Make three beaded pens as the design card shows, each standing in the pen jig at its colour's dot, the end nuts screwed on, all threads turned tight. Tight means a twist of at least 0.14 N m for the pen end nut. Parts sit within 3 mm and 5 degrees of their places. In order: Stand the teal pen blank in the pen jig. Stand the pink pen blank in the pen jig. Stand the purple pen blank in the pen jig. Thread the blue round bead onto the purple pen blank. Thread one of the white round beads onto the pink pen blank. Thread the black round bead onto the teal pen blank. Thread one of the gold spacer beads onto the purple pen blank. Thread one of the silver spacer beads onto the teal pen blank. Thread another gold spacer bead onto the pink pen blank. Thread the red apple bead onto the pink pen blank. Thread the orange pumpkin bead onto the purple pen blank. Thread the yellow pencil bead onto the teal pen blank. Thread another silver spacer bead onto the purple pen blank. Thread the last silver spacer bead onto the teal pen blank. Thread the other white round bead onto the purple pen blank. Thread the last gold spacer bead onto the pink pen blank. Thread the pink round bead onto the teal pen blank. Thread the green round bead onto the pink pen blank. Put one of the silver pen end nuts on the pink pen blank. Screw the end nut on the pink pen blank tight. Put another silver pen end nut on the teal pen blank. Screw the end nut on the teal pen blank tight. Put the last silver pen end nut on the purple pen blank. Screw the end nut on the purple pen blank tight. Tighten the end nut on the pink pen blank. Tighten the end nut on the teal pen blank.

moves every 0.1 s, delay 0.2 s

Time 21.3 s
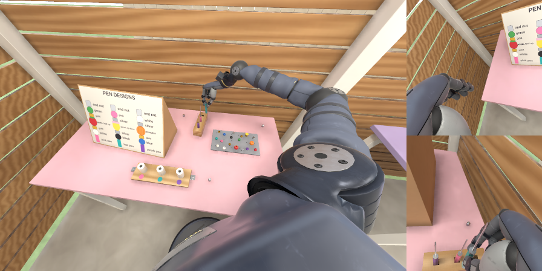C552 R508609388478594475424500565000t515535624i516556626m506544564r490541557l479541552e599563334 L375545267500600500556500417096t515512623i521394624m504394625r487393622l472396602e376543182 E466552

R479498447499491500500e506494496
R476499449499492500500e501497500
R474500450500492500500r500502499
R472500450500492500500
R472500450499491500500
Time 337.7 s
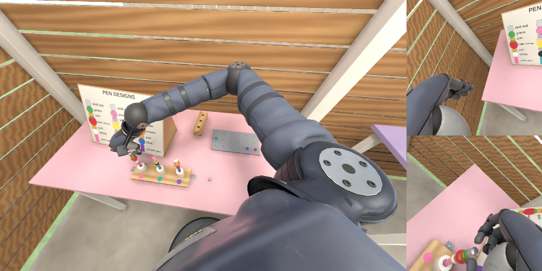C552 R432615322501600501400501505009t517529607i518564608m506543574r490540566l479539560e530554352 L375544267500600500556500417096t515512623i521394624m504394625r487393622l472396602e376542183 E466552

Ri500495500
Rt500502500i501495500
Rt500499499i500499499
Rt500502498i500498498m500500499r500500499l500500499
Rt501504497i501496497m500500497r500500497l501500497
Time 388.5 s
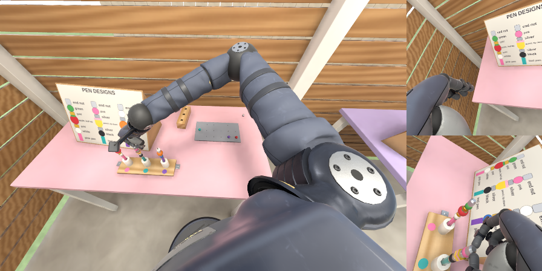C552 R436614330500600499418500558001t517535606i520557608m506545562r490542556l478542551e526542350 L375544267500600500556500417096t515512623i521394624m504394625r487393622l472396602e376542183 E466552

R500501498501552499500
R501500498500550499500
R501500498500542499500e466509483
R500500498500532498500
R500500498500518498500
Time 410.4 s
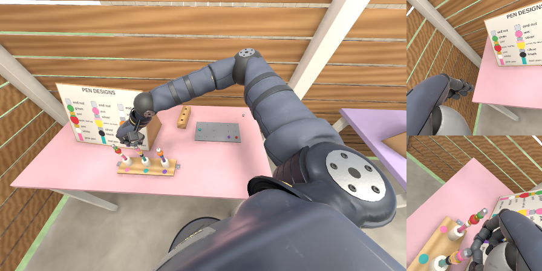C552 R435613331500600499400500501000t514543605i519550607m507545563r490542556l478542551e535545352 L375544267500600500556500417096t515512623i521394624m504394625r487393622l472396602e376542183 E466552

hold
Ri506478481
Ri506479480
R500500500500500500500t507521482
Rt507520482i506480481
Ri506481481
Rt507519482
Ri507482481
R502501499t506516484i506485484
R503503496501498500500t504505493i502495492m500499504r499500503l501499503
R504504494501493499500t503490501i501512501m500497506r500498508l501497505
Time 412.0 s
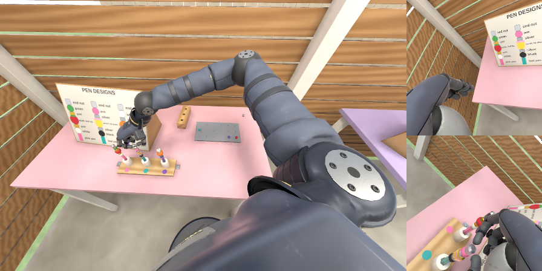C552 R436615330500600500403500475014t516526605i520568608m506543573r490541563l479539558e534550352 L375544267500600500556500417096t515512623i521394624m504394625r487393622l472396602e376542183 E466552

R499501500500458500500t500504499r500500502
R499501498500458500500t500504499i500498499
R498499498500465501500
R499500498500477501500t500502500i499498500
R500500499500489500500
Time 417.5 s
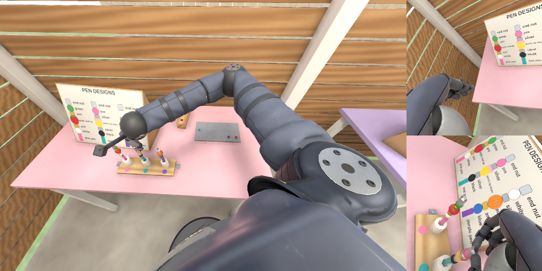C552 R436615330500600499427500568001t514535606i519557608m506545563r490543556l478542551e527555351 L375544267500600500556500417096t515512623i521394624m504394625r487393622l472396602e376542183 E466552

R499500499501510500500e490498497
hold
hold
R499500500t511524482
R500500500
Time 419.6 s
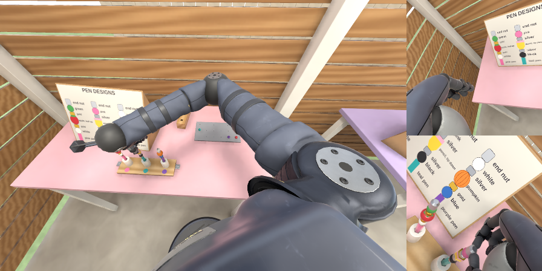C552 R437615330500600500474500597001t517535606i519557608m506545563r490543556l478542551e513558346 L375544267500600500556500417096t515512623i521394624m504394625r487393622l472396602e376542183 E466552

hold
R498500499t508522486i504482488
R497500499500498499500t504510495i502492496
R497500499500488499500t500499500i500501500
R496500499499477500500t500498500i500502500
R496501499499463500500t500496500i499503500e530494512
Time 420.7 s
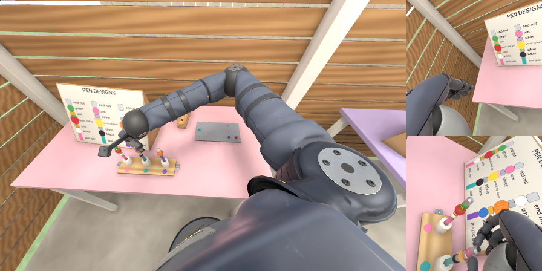C552 R436615329501600500408501540010t517529607i518563607m506544566r490542559l478541553e531554352 L375544267500600500556500417096t515512623i521394624m504394625r487393622l472396602e376542183 E466552

R498500501500463501500t500501500m500500506r500501503l500500503
R498500501499465501500r500500502l500500502
R499499501499465500500r500500502
R499499501500464500500m500500501
R499500500500460501500r500499501l501500501e486533495
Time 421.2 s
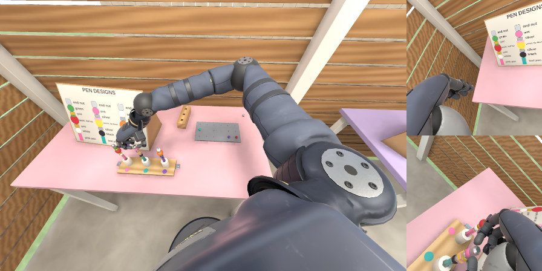C552 R435615329501600500404501471009t517530607i518564608m506544573r490541564l478540558e534552352 L375544267500600500556500417096t515512623i521394624m504394625r487393622l472396602e376542183 E466552

R499500499500455500500r500499501
R499501498499457500500
R499499499499465501500r500499501l500499501
R500500499500478500500
R500499500501490500500
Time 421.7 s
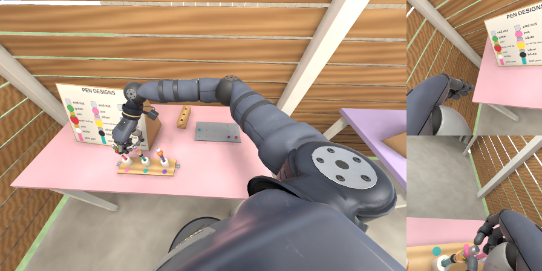C552 R435615329500600499447499415008t517530607i518564608m506543574r490540565l479540559e523564348 L375544267500600500556500417096t515512623i521394624m504394625r487393622l472396602e376542183 E466552

hold
hold
hold
hold
Rt500505500i500495500
R500500499
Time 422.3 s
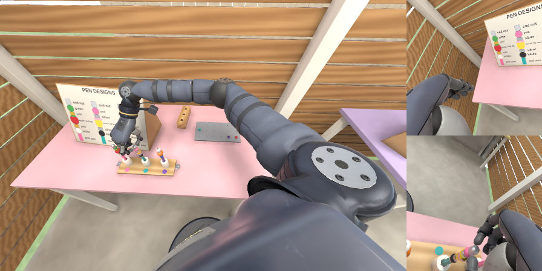C552 R435615329500600500455500411008t517530607i518564608m506543574r490540566l478539560e520564348 L375544267500600500556500417096t515512623i521394624m504394625r487393622l472396602e376542183 E466552

hold
Rt500499500i500495500
Rt501503497i501495497
Rt502513492i503487492m500500497r500501498l501501498
Rt503522486i504481486r500500497
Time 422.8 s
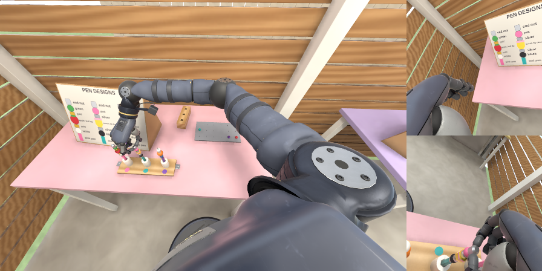C552 R434615329500600500455500411003t517533607i518559608m506543574r490540566l478539560e520564348 L375544267500600500556500417096t515512623i521394624m504394625r487393622l472396602e376542183 E466552

Rt503523485i504480485m500500497l501501497
Rt503524484i503478484m500500497r500500497
Rm500500497r500500497l501500498
R500500500500502500500m500500497l500500498
R501500500500509500500m500500497r500500497l500500498
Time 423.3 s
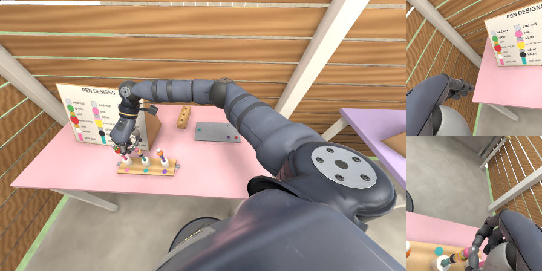C552 R434615329500600500455500411001t517535606i519558607m506543570r490540562l479540556e520564348 L375544267500600500556500417096t515512623i521394624m504394625r487393622l472396602e376542183 E466552

R501500501500517500500
R502500501500526500500m500500497r500501497l500501498
R502500501500532500500e525491508
R502500501500535500500
R501500501500534500500m500501498r500501498l500501498
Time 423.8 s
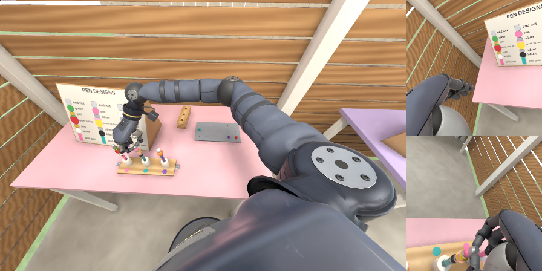C552 R435615329500600500426500433000t515535606i518558608m506544565r490541558l478541553e529562350 L375544267500600500556500417096t515512623i521394624m504394625r487393622l472396602e376542183 E466552

R501500500500528500500
R501500500500520500500
R501500501500511500500t509524483m500501499r500501499
hold
hold
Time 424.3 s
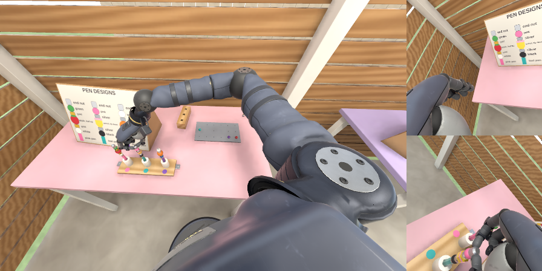C552 R436615329500600500405500470001t513535606i519557608m506545563r490542556l478542551e536558352 L375544267500600500556500417096t515512623i521394624m504394625r487393622l472396602e376542183 E466552

R500500500
hold
R500500500500502500500
R500500500500507500500e502493501
R501500500500513500500
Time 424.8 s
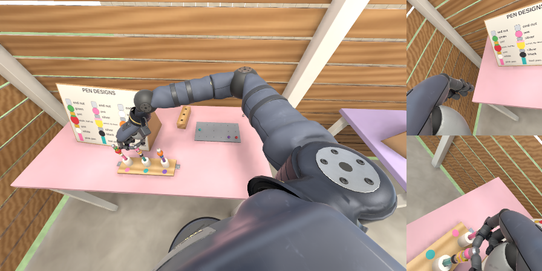C552 R435615329500600500405500470001t513535606i519557608m506545562r490542556l478542551e536558352 L375544267500600500556500417096t515512623i521394624m504394625r487393622l472396602e376542183 E466552

R501500500500520500500
R501500500500525500500
R500500500501522500500
R500500499501516500500
R500500499500509500500
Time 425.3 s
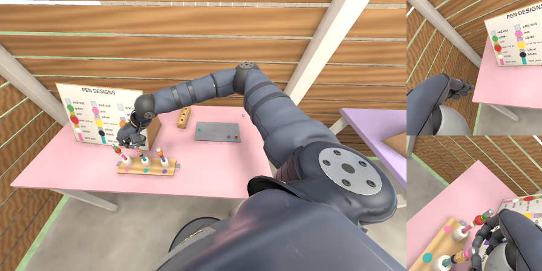C552 R436615330500600500400500504001t513535606i519557607m506545562r490542556l478542551e536554353 L375543267500600500556500417096t515512623i521394624m504394625r487393622l472396602e376542183 E466552

Rt511524483i505479485r499501500
hold
hold
Rt508518489i503485490
Rt502506497i501495497
Rt500499500i500501500
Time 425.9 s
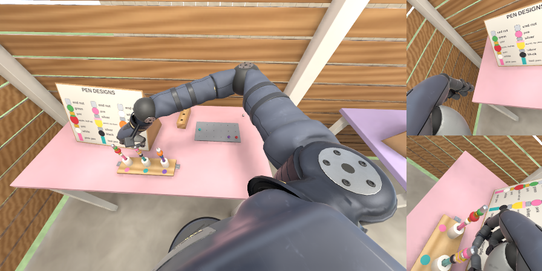C552 R436615330500600500401500512001t514535607i519557607m506545562r489543556l478542551e536555352 L375543267500600500556500417096t515512623i521394624m504394625r487393622l472396602e376542183 E466552

Rt499497500i499502500
Rt500496500i499504500
Rt500495500i499505500m500500501r500499500
Rt503493501i499508500m500499505r500500503l500500503
Rt503496500i499506500m500499506r501498506l501498505
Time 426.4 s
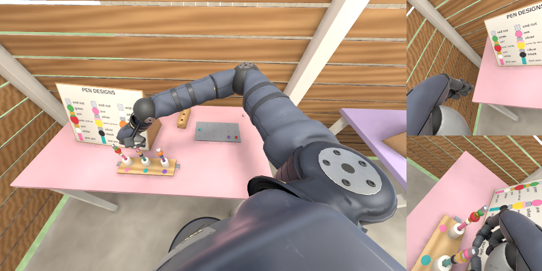C552 R436615330500600500401500512006t513532606i518560607m506545562r489543556l478542551e536555353 L375543267500600500556500417096t515512623i521394624m504394625r487393622l472396602e376542183 E466552

Rt504498500m500500506r500499504l500499503
Rt502501499m500500506r500497504l501498505
R500499500t502501500m500500505r500498503
R500496500m500499504r500498503
R500491500r500500502l500500502
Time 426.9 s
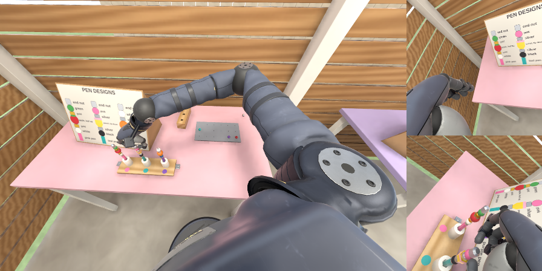C552 R436615330500600500401500512013t516527606i517566608m506544571r490540562l478540557e536555353 L375543267500600500556500417096t515512623i521394624m504394625r487393622l472396602e376542183 E466552

R501484500r500500502
R501482500m500500501r500501501
R500488500r500501501
R500496500500500499500r500501501
hold
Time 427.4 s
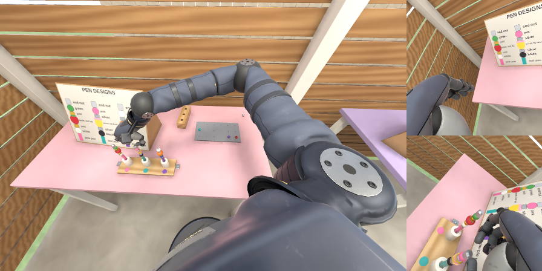C552 R436609330500600500401500512012t517528607i517567608m506543574r490539565l478539559e536552353 L375543267500600500556500417096t515512623i521394624m504394625r487393622l472396602e376542183 E466552

hold
R508502505500501500500
R517504511500503500500e518500502
R529508519500504500500e532500503
R538510525500505500500e543502502
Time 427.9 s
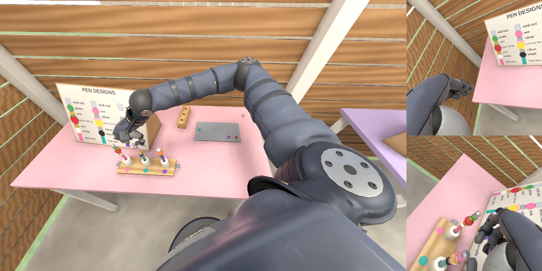C552 R437608330501600500401501512012t517528607i517567608m506544574r490540566l478539559e537551353 L375544267500600500556500417096t515512623i521394624m504394625r487393622l472396602e376542183 E466552

R544512529500506500500e549505499
R546512530500507500500e550503496
R546513530500507500500
R546514529500507500500
R546513530500507500500
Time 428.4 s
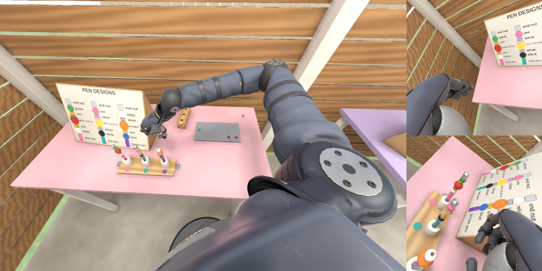C552 R459615345500600500403500524012t517528607i517567608m506544574r490540566l478539559e564553352 L375544267500600500556500417096t515512623i521394624m504394625r487393622l472396602e376542183 E466552

R546513530500506499500
R546513530500506499500
R546512530500507500500e536499483
R546513531500507500500e532497483
R545512531500507500500
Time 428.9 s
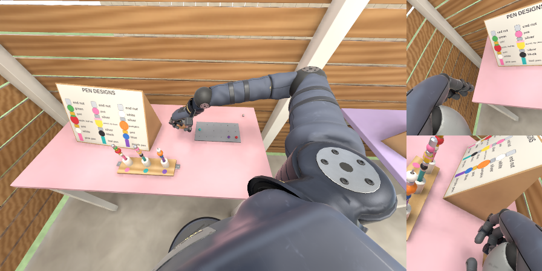C552 R484622361500600500406500535012t517528607i517567608m506544574r490540566l478539559e586555344 L375544267500600500556500417096t515512623i521394624m504394625r487393622l472396602e376542183 E466552

R545513530500507500500
R546513530500507500500
R546512530500506500500
R546513530500506500500
R546513530500507500500
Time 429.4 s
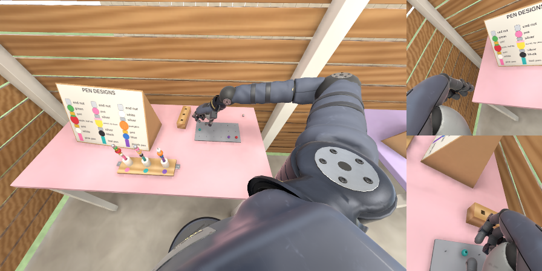C552 R509628378500600500412500547012t517528607i517567608m506544574r490540566l478539559e600554335 L375544267500600500556500417096t515512623i521394624m504394625r487393622l472396602e376542183 E466552

R546513531500507499500
R546512531500507499500
R546512530500507500500
R546513530500507500500
R546513531500507500500
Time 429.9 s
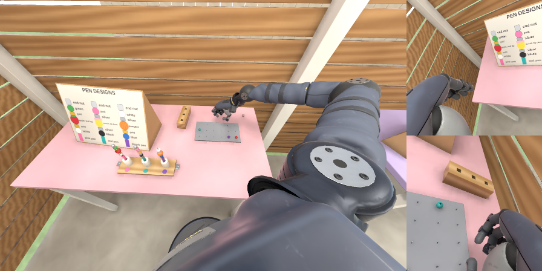C552 R531635392500600500418501557012t517528607i517567608m506544574r490540566l478539559e605555330 L375544267500600500556500417096t515512623i521394624m504394625r487393622l472396602e376542183 E466552

R546512531501506500500e497503503
R545513530501506499500e494503505
R543512529500506499500
R540512526500506500500
R531508520501505500500
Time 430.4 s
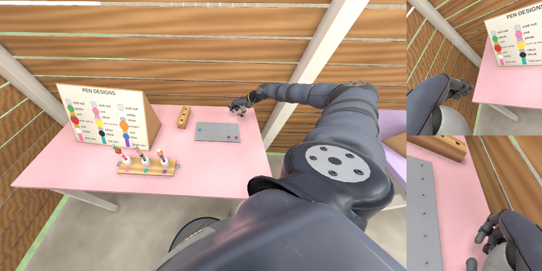C552 R558642410500600500426500567012t517528607i517567608m506544574r490540566l478539559e603558332 L375544267500600500556500417096t515512623i521394624m504394625r487393622l472396602e376542183 E466552

R521505513501503500500
R510502507
R503501502500501499500
hold
hold
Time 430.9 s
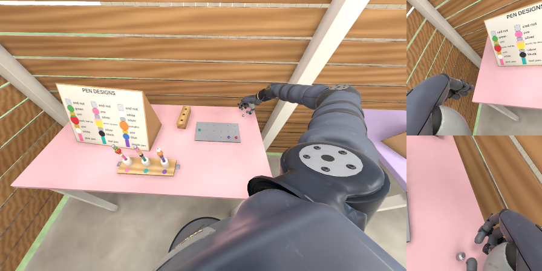C552 R570646418500600500430500572012t517528607i517567608m506544574r490540566l478539559e600561334 L375544267500600500556500417096t515512623i521394624m504394625r487393622l472396602e376542183 E466552

R500509499
R499518499
R499519499
R500515500
R500511500
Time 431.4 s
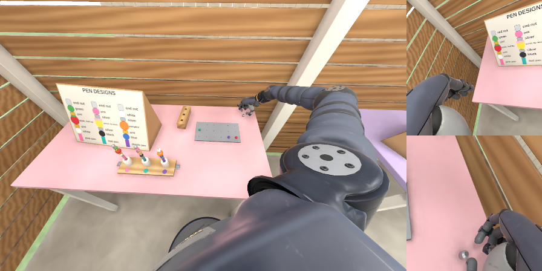C552 R570651418500600500431500572012t517528607i517567608m506544574r490540566l478539559e598564335 L375544267500600500556500417096t515512623i521394624m504394625r487393622l472396602e376542183 E466552

R500507500
hold
hold
hold
Rt500505500i500495500
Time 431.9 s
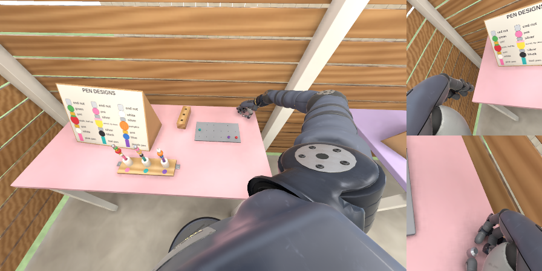C552 R570655418500600500431500572012t517528607i517567608m506544574r490540566l478539559e597566335 L375544267500600500556500417096t515512623i521394624m504394625r487393622l472396602e376542183 E466552

hold
Ri501495500
Ri501495500
Ri501495500
Rt500501500i500495500
Ri500499500
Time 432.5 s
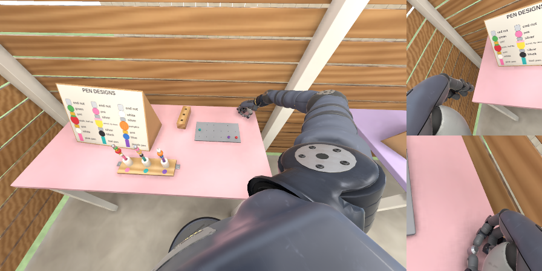C552 R570655418500600500431500572004t517533607i518560608m506544574r490540566l478539559e597566335 L375544267500600500556500417096t515512623i521394624m504394625r487393622l472396602e376542183 E466552

Rt500501499i500499499m500500499r500500499
Rt501503497i501497497m500500497r500500497l501500498
Rt501504497i501495497
R500496499t501505498i501494498m500500497r500500497l501501497
R499488499m500500497r500500497
R493482494500498500500t500505498m500500497l501500498
